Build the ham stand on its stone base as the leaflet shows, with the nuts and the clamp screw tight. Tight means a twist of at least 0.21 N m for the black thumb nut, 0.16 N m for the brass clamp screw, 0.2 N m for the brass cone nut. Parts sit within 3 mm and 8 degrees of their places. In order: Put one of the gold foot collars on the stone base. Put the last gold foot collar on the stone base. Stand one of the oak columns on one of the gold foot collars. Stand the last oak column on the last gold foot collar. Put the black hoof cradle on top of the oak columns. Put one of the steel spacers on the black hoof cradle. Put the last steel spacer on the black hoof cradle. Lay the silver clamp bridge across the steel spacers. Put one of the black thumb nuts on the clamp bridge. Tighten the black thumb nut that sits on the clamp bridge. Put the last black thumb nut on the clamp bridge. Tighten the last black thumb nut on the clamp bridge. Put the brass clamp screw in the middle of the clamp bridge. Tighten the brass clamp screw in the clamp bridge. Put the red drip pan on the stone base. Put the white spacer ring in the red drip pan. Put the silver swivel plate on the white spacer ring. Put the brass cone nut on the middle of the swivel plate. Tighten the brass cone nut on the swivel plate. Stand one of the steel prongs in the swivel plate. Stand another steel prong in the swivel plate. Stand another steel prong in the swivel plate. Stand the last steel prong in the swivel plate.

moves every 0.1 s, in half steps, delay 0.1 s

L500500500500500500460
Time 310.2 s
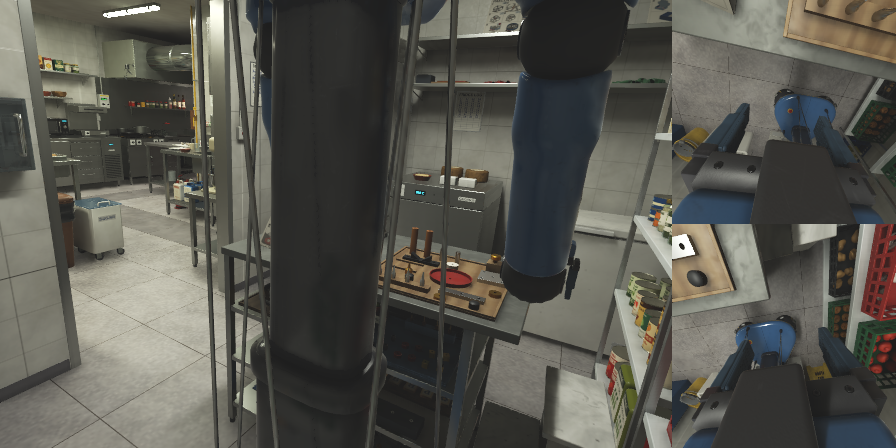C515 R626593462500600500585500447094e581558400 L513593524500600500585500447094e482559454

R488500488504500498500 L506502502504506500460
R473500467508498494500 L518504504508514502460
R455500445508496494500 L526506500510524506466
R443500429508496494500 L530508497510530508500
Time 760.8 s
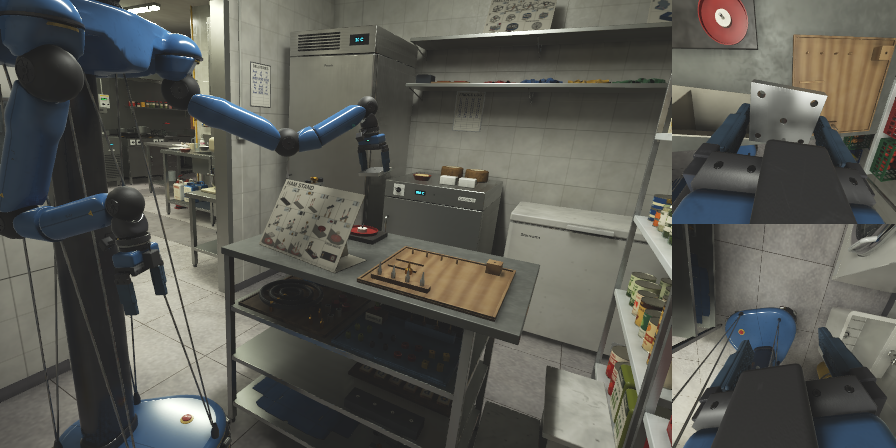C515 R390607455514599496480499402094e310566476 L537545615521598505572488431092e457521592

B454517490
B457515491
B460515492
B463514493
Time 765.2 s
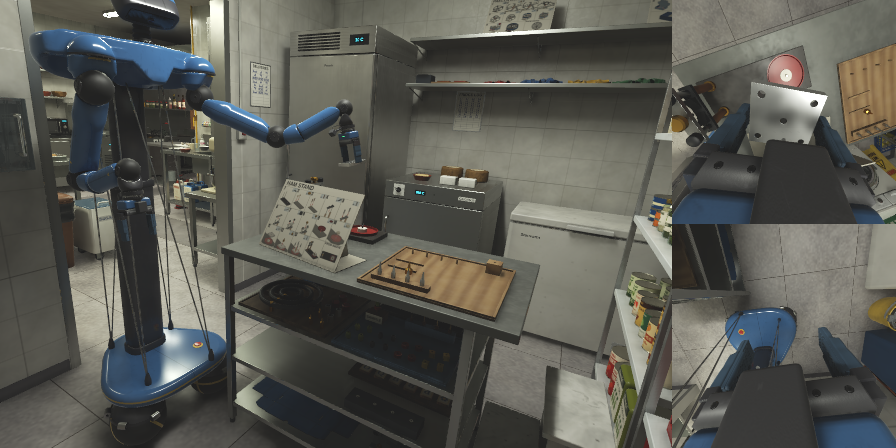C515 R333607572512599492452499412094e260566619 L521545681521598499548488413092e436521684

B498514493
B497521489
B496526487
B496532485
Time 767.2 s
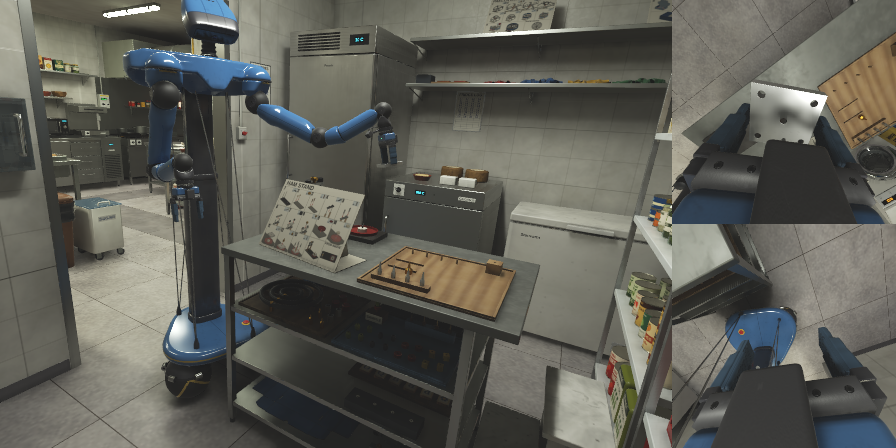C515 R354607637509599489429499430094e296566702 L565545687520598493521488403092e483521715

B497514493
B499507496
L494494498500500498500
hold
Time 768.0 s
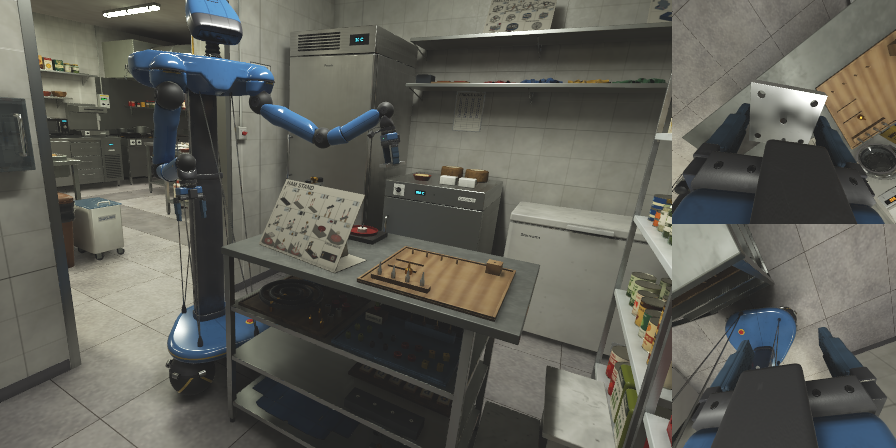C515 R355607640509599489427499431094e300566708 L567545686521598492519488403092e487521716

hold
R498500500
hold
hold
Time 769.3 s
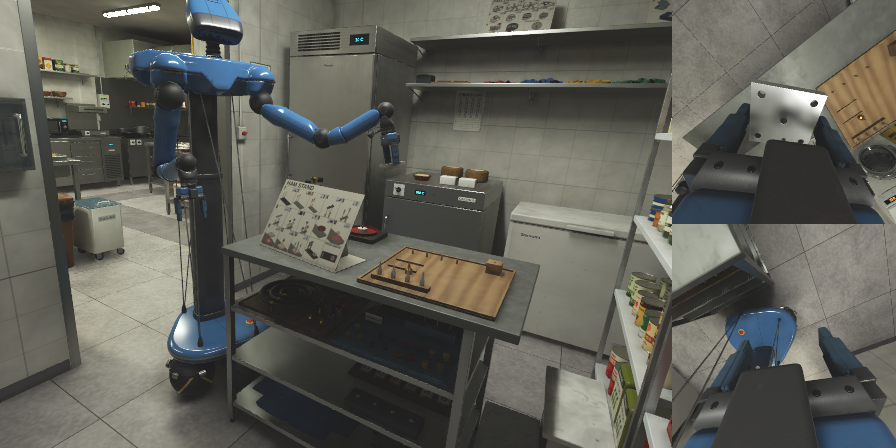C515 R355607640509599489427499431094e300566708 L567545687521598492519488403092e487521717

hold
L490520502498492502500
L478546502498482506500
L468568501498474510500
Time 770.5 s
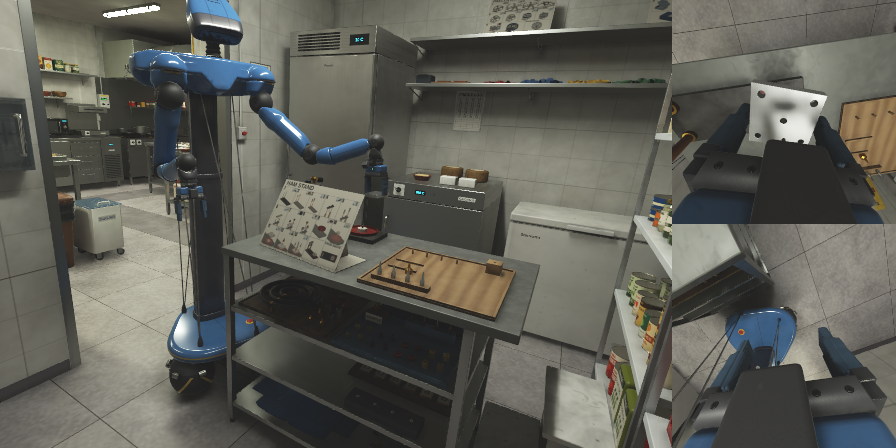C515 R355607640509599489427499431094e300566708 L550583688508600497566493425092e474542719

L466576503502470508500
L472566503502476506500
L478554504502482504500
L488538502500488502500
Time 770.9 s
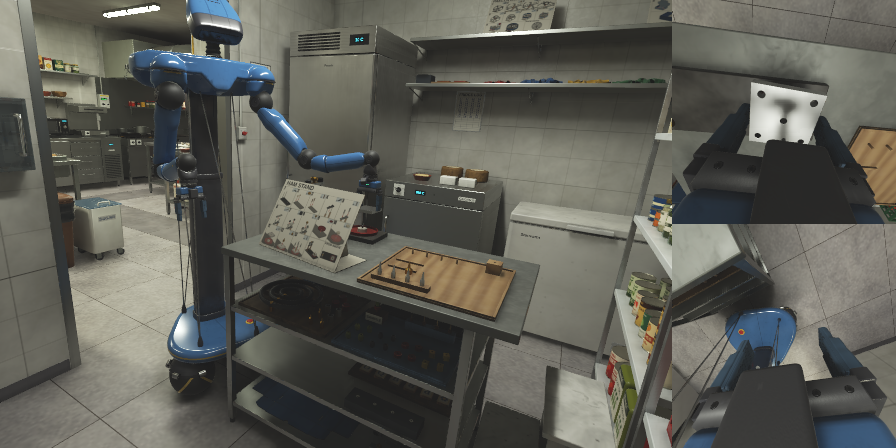C515 R355607640509599489427499431094e300566708 L543601689501600500581499442092e469548720

L494524500
L498508500
hold
hold
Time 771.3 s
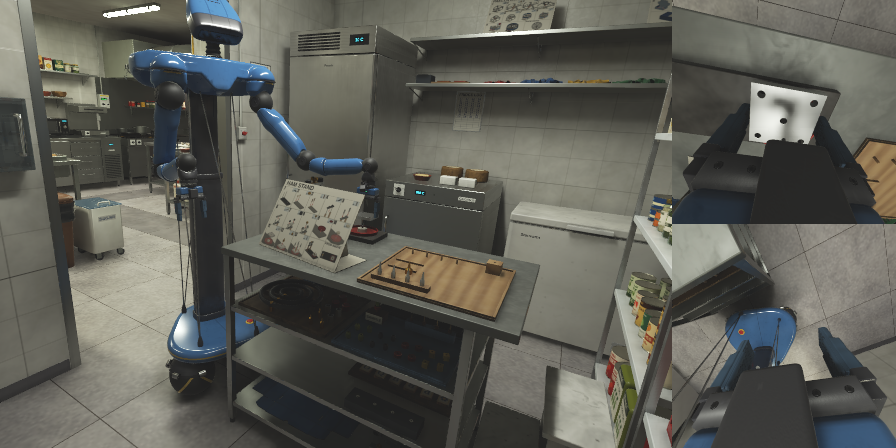C515 R355607640509599489427499431094e300566708 L542607689500600500584500446092e468549721

hold
hold
L500498500
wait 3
L490498482502500498500
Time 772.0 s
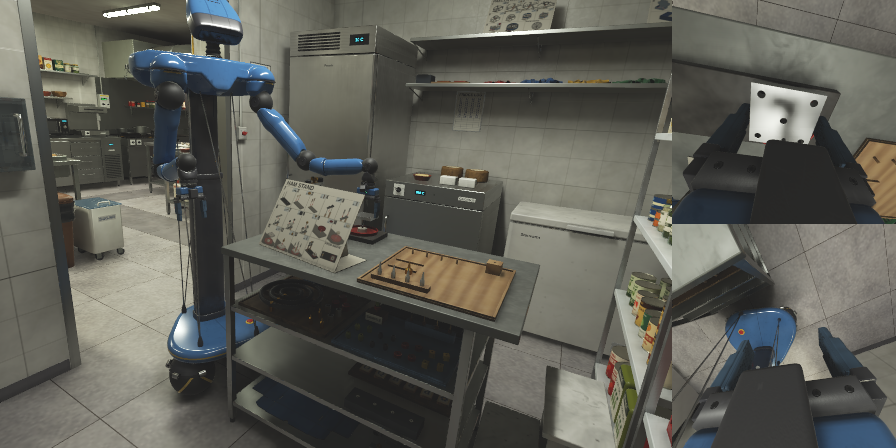C515 R355607640509599489427499431094e300566708 L542607689500600500584499446092e468549721

L483498462502500496500
L481498454502500494500
L481500456502500494500
L485504470
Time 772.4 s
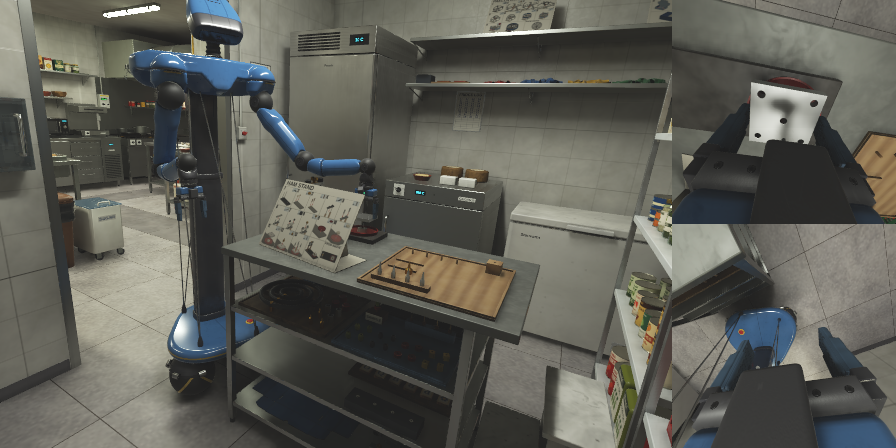C515 R355607641509599489427499431094e300566708 L539607683503600501584498446092e465550717

L492508484500500498500
L498508496
L498508500
L500508500
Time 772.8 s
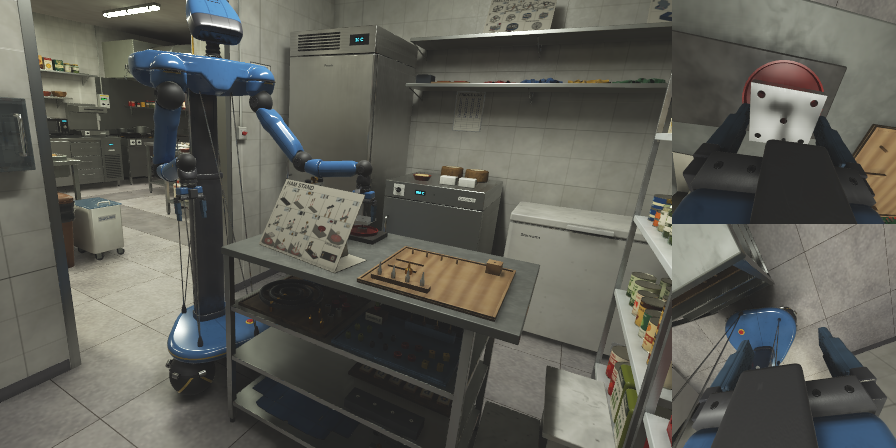C515 R355607640509599489427499431094e300566708 L537609678505600502584497446092e464550715

L500508500
L500502500500500498500
hold
hold
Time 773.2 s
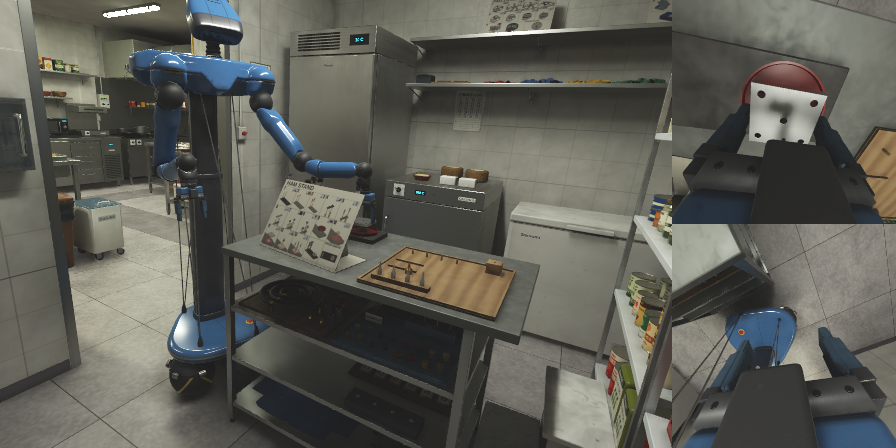C515 R355607640509599489427499431094e300566708 L537611678505600502584496446092e464550715

hold
L496502500
L494508498
L494512500
L496514500
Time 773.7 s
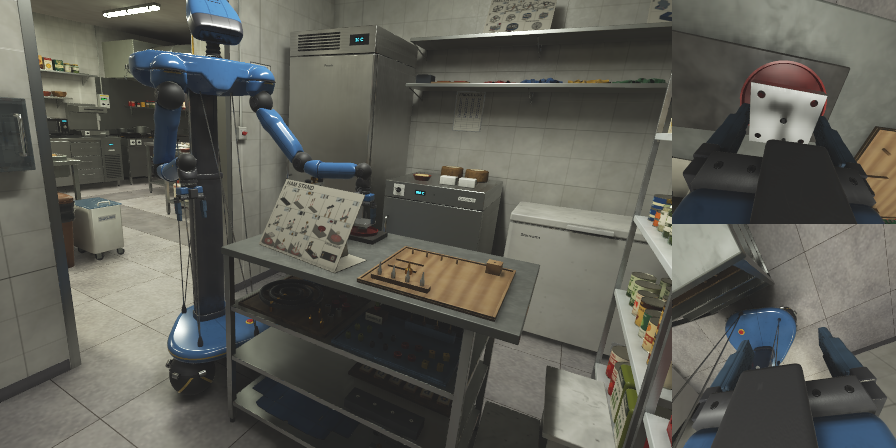C515 R355607640509599489427499431094e300566708 L537612678506600502584496446092e463551716

hold
hold
hold
L496500500500500502500
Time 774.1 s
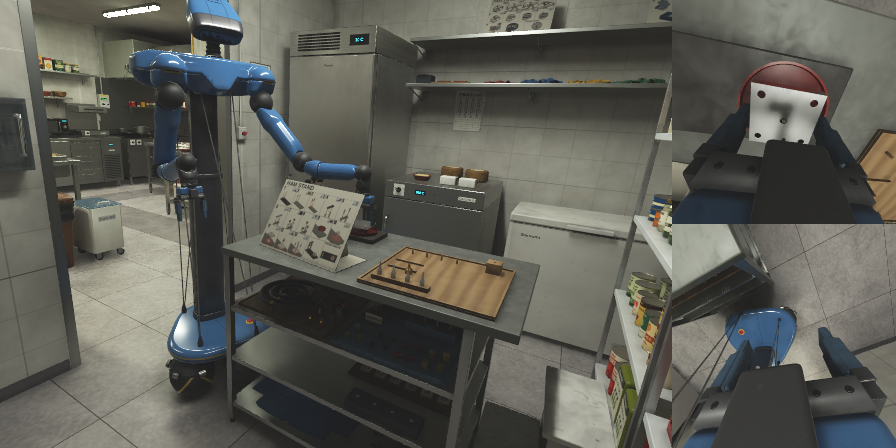C515 R355607641509599489427499431094e300566708 L537614678506600502584496446092e463551715

L496502500500500504500
L496502500500500506500
L498502502
L498504502498500504500
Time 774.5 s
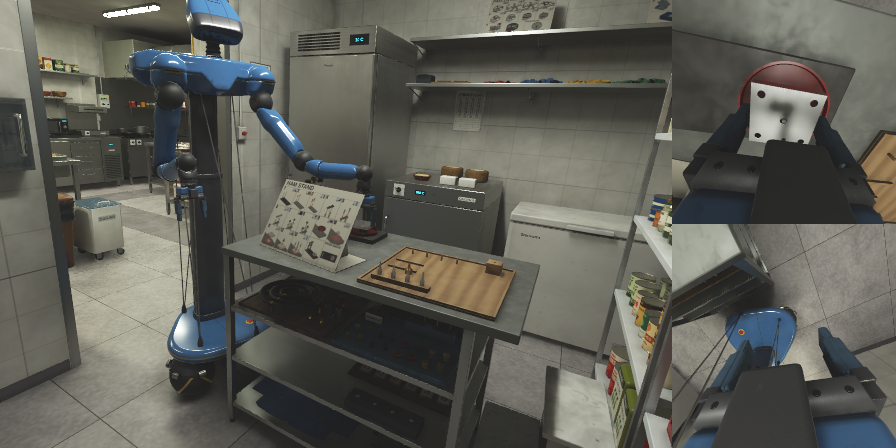C515 R355607641509599489427499431094e300566708 L537615678504600502584498446092e465549715

L498502500498500504500
L498500500500500504500
L500500502500500504500
L500502502
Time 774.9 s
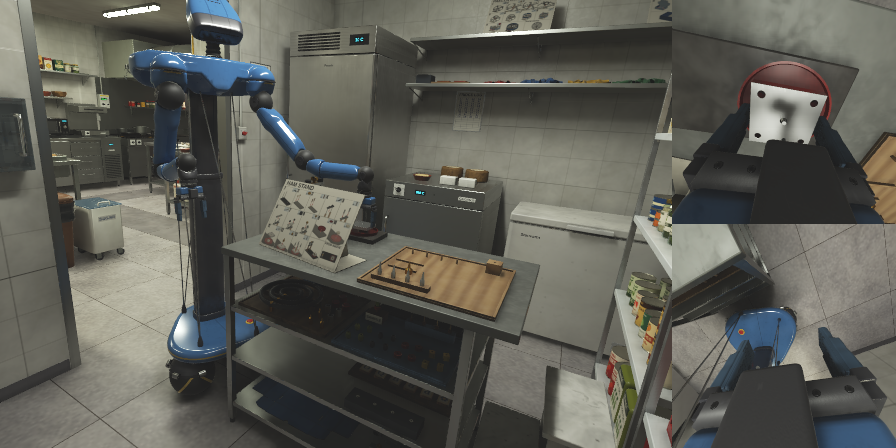C515 R355607641509599489427499431094e300566708 L537616678501600501584500446092e466548715

L500506502500500502500
hold
hold
L500500500500500500510
hold
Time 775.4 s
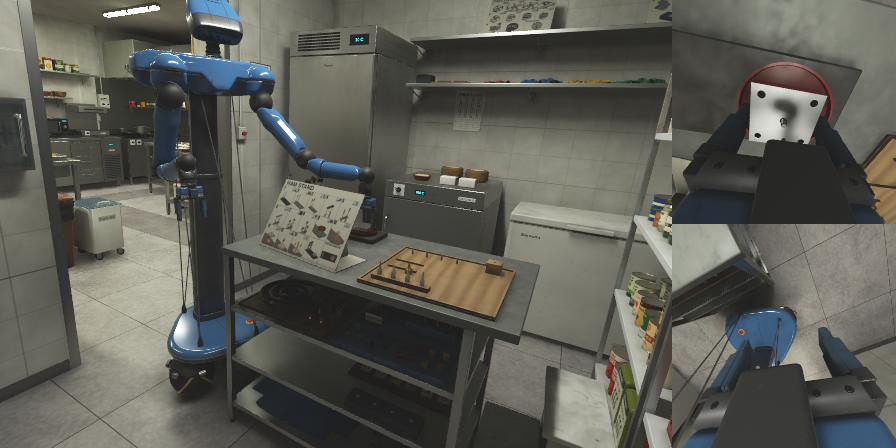C515 R355607640509599489427499431094e300566708 L537617678500600501584501446092e467547715

hold
hold
hold
hold
hold
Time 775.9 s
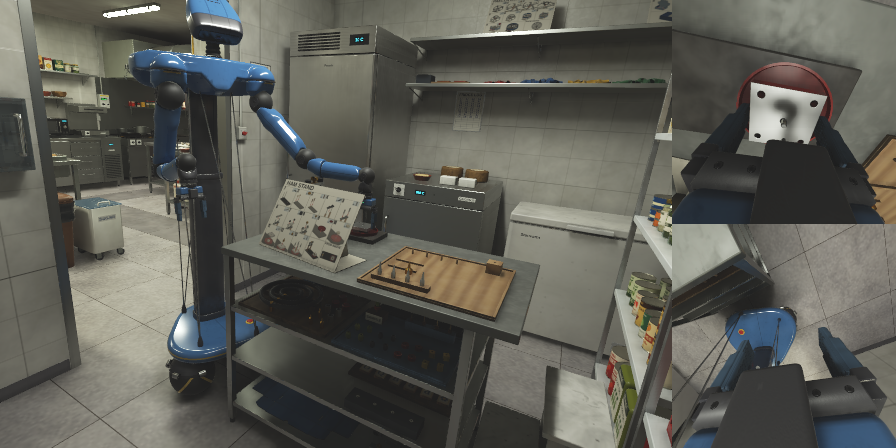C515 R355607640509599489427499431094e300566708 L537617678500600501584501446094e467547715

L498470500
L500438500
L508418494498506496500
L518406486496512494500
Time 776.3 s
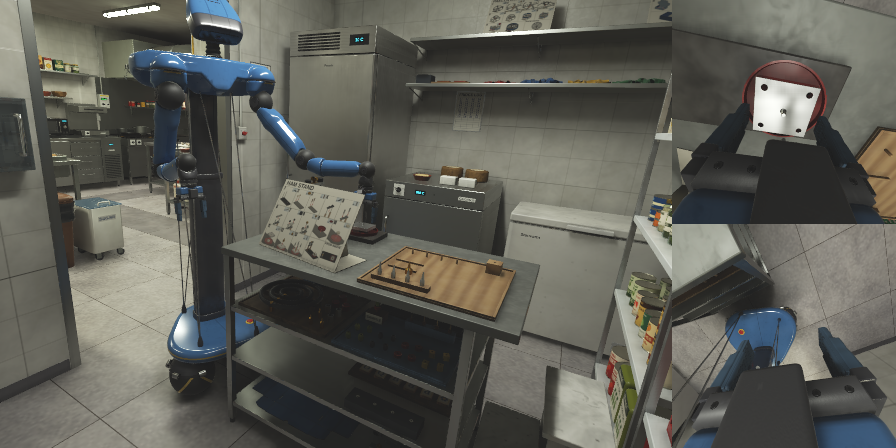C515 R355607641509599489427499431094e300566708 L538608678500600500584500446094e467547715

L526400480496516494500
L530398477496518492500
L530398477496518490500
L530398477496518490500
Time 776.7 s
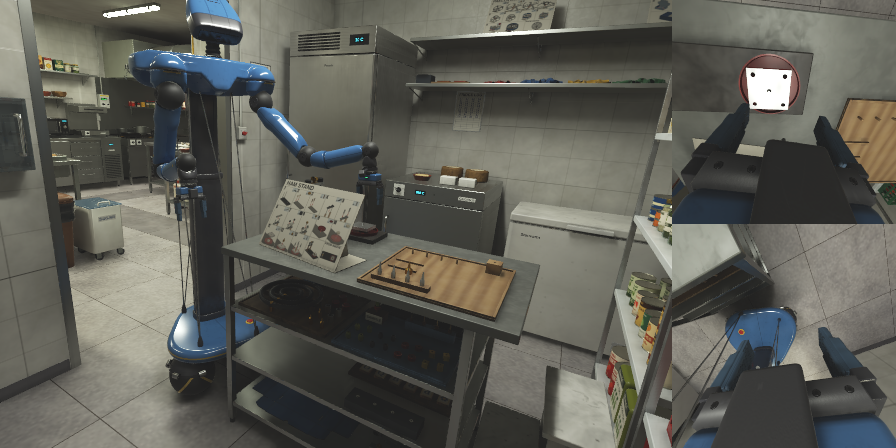C515 R355607641509599489427499431094e300566708 L543586673507600497576493436094e470543713

L530396477498520490500
L530396477498520490500
L530398477496518490500
L530402479496518490500
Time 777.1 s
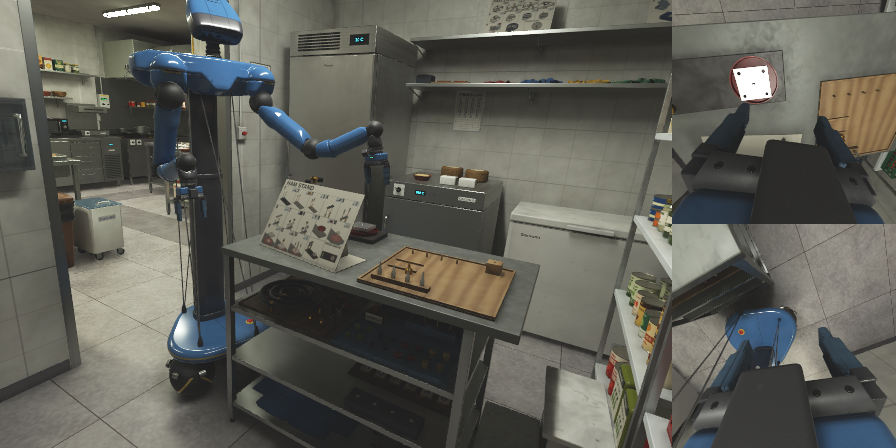C515 R355607641509599489427499431094e300566708 L550563668514599493565486426094e476534709

L524420482498514490500
L516442486500510494500
L508468492500506496500
hold
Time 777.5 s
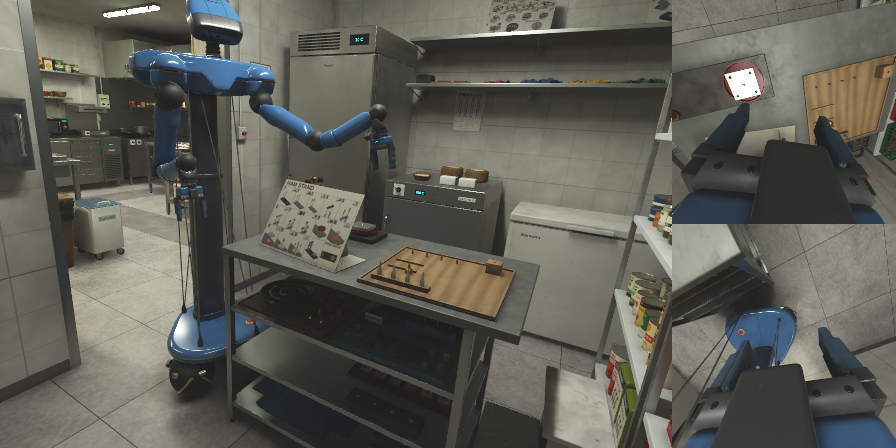C515 R355607641509599489427499431094e300566708 L555547665519598490557481420094e480524706

hold
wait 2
L502500500
hold
hold
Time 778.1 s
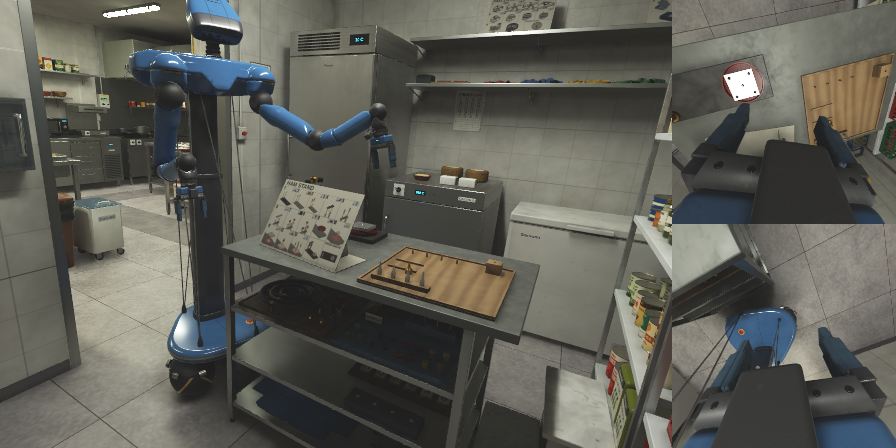C515 R355607641509599489427499431094e300566708 L555547664519598490556481420094e480523706

hold
B500499501
B502494502
B504487505
B506480508
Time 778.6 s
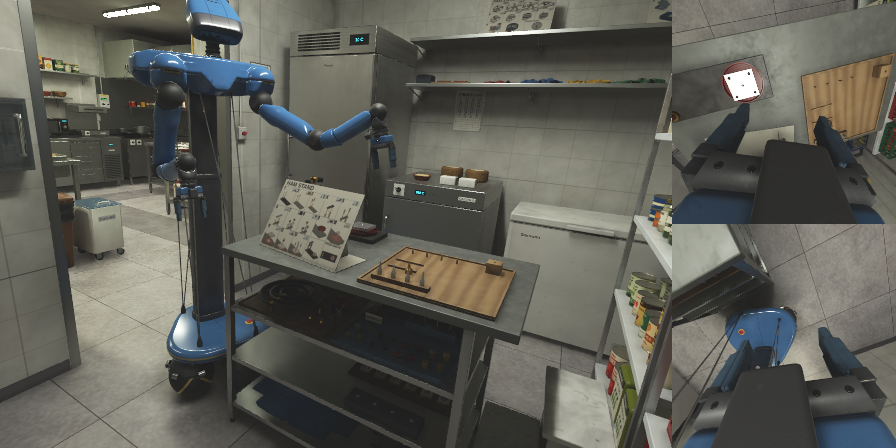C515 R355607640509599488428499431094e300566707 L555547665519598490557480420094e480523705

B508474510
B511468512
B512462515
B514457517
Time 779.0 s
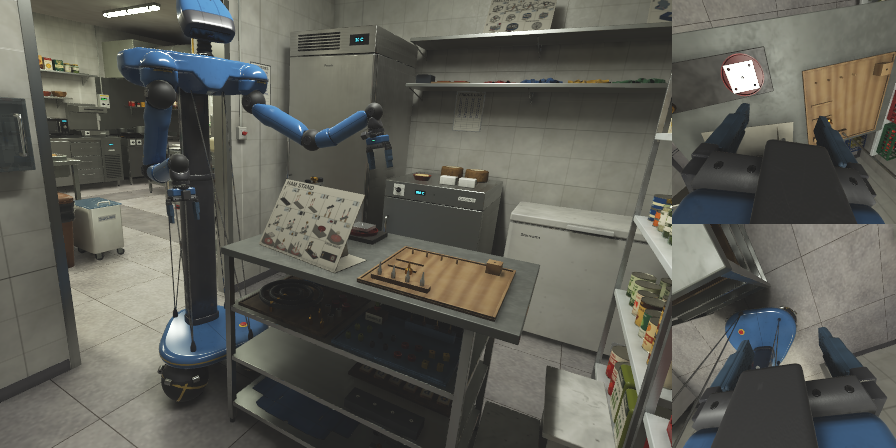C515 R351607628510599489430499428094e294566695 L550547660520598491559481422094e474523699

B516452519
B517448521
B518444522
B520440523
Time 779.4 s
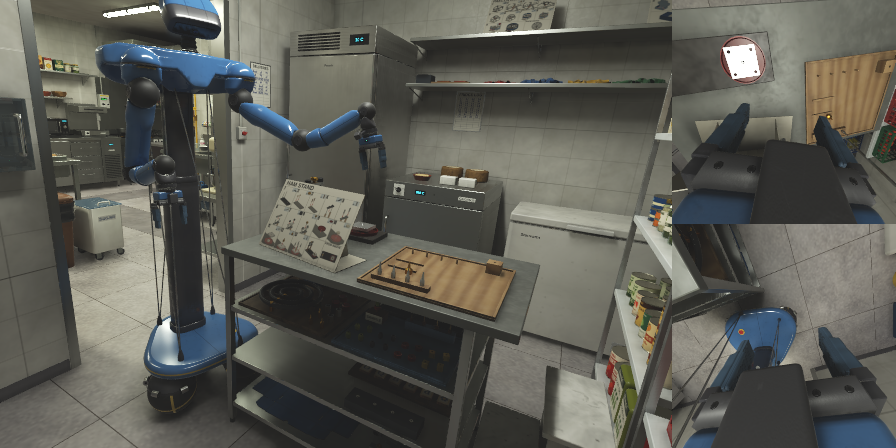C515 R344607609510599489435499424094e284566673 L541547653520598492564481426094e464523688

B521437525
B522435526
B522433526
B522433526
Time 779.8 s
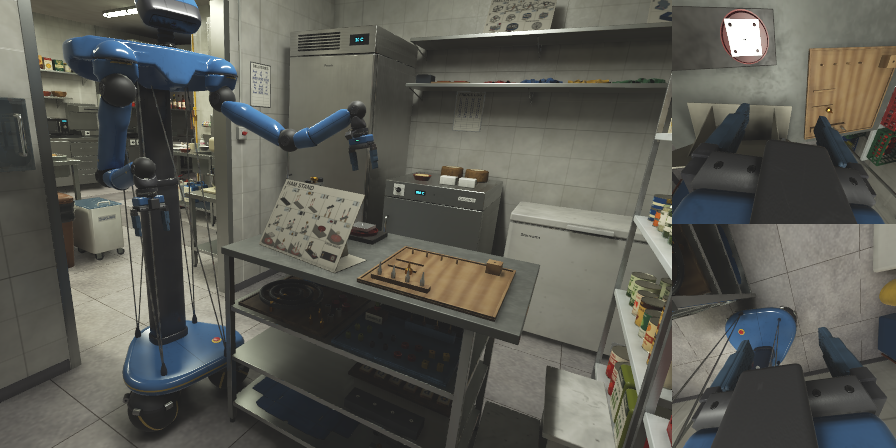C515 R338607583511599490441499419094e273566643 L531547642521598493570481431094e452523671

B523433527
B523433527
B522434526
B521435526
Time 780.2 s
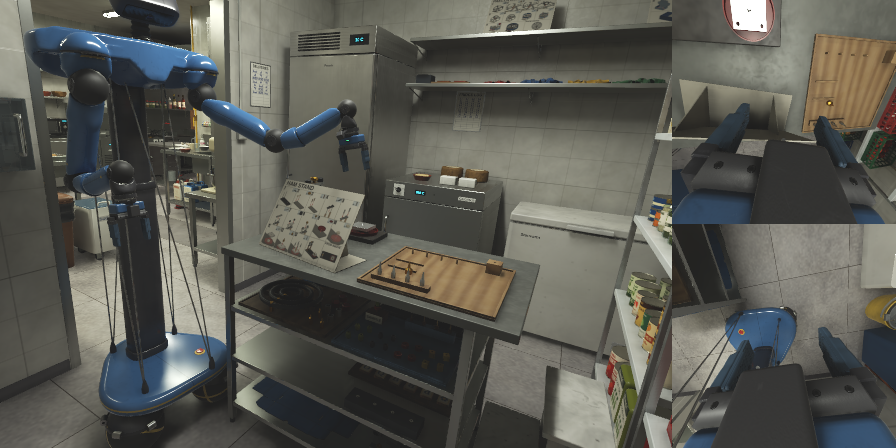C515 R333607555512599491447499415094e264566610 L521547630521598495575481437094e440523653

B521438525
B520441523
B518445521
B517448521
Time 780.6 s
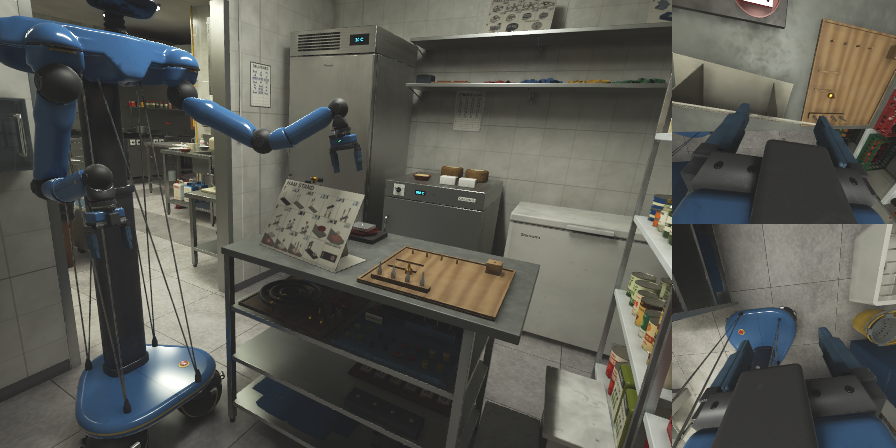C515 R331607530513599492454499411094e258566579 L512547618522598497579481442094e430523634

B515454519
B513458516
B511464514
L500500504 B510470512
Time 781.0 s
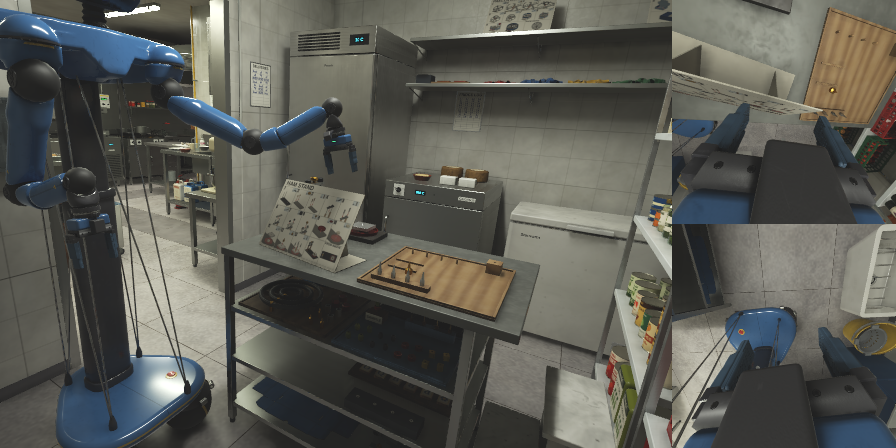C515 R331607511513599493459499409094e255566555 L507547609522598498582481447094e423523620

B508476510
B506482507
B504488504
hold
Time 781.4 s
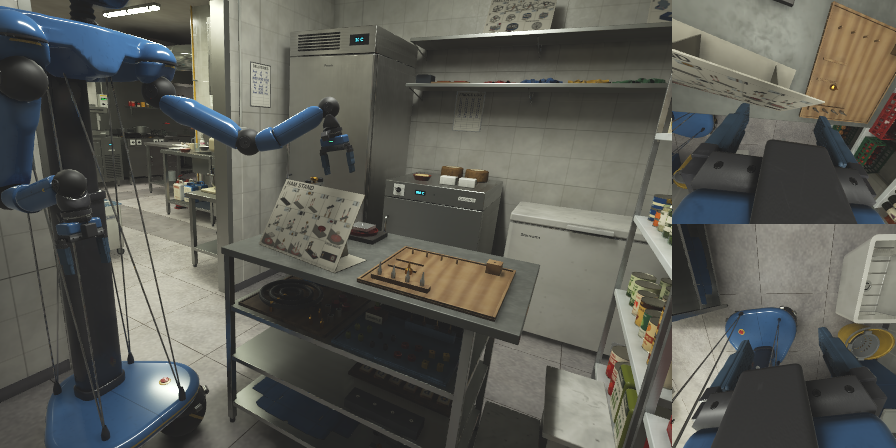C515 R331607502513599494461499408094e254566542 L505547604522598499584481449094e420523613

B501499501
B502499502
B505498502
B507497502
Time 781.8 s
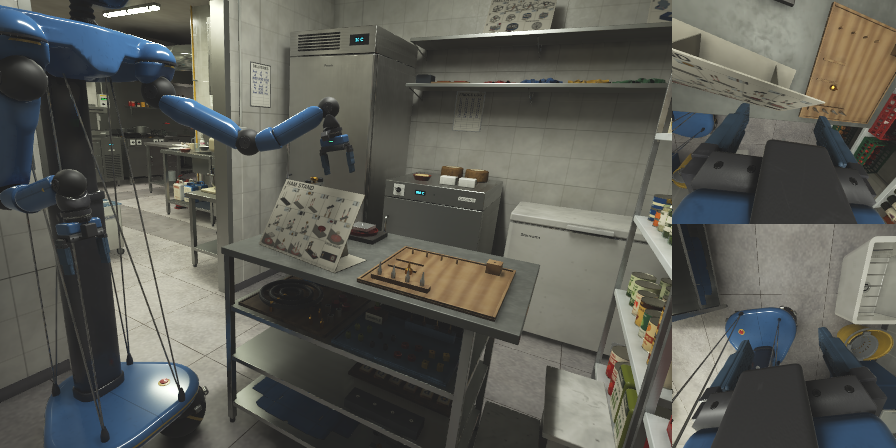C515 R332607501513599493462499408094e254566540 L505547605522598499584481450094e420523611

B510495503
B512494505
B514494506
B516493506
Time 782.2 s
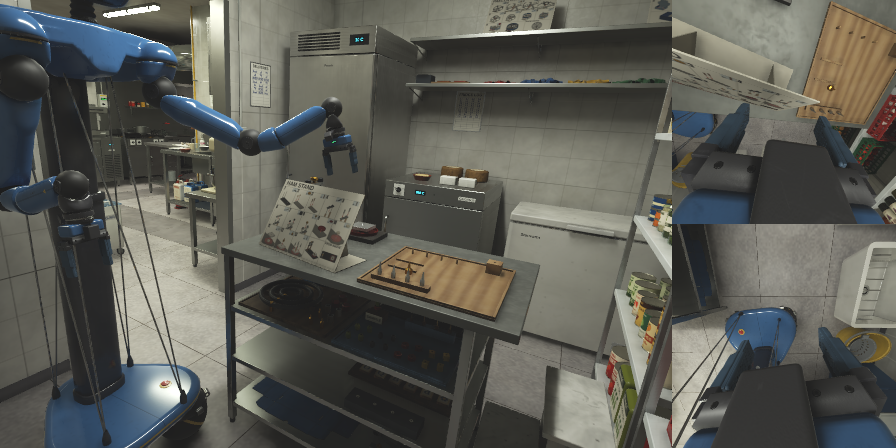C515 R336607497513599494463499407094e258566536 L508547603522598499585481451094e422523609

B518492507
B520491508
B522491508
B524490509
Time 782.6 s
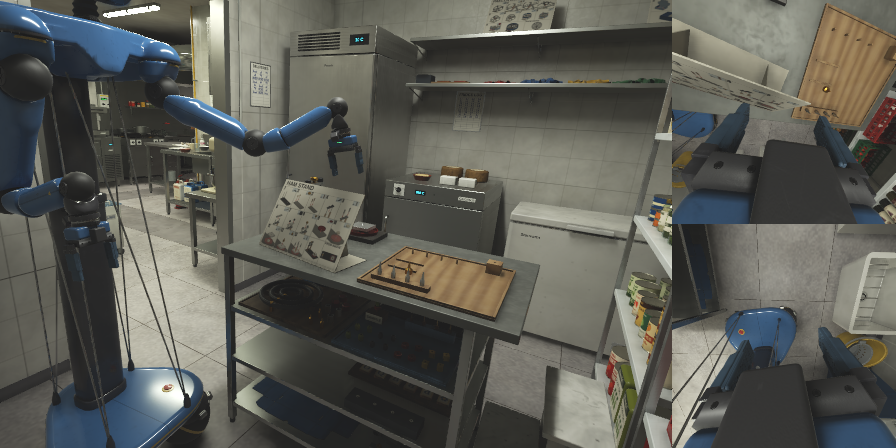C515 R344607492514599494465499406094e264566529 L513547601522598499586480453094e427523605

B526488510
B528487511
B529487511
B530487511
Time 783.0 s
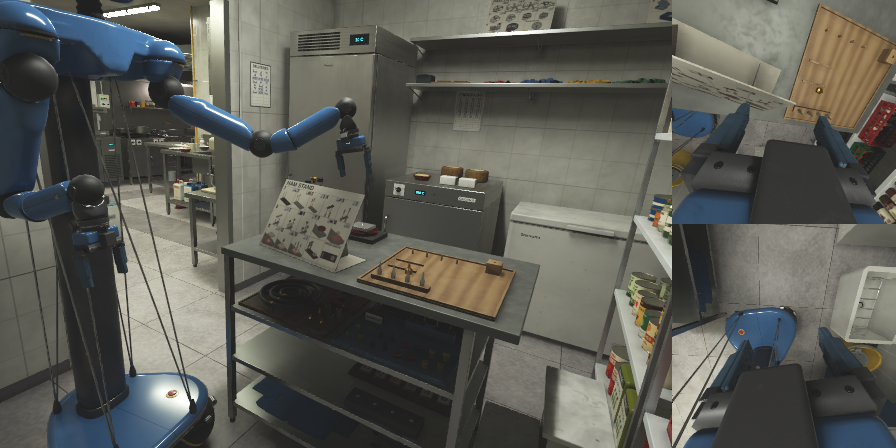C515 R355607483514599494468499405094e274566518 L521547598522598500587481455094e434523600

B532486512
B534486513
B534485513
B535485513
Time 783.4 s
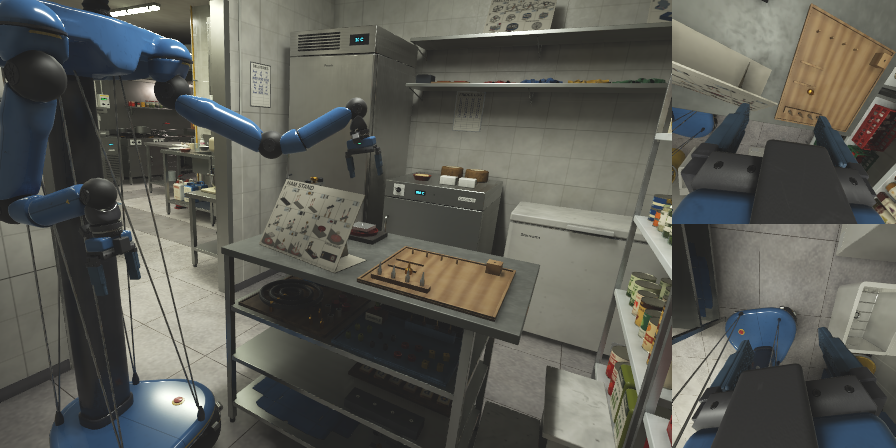C515 R368607473514599495472499404094e286566506 L530547594522598501589481459094e443523593

B537484514
B538484515
B538483515
B538483514
